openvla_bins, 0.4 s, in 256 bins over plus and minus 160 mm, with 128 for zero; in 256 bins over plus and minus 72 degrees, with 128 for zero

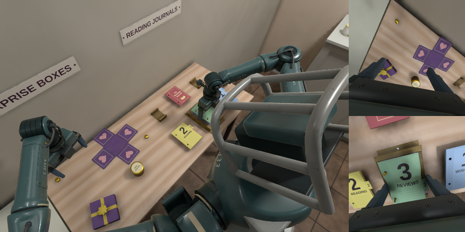R 162 -23 953, 2 56 83, 69 -61 40, 94. L -358 152 676, 1 56 83, 39 -76 52, 110. Base. Camera 822, -1 -57 -82

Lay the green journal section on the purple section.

128 129 130 128 128 128 218 128 128 128 128 128 128 255 128 128 128
